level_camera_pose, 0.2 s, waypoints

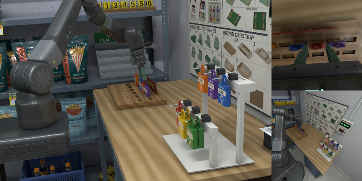R 17 395 1685, 17 99 3, 21 0 -98, 48. Base. Camera 504, -1 27 96, 100 6 0
R504599671517599503521500402048 B500500500

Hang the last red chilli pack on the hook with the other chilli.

R504602671517598504521500402048
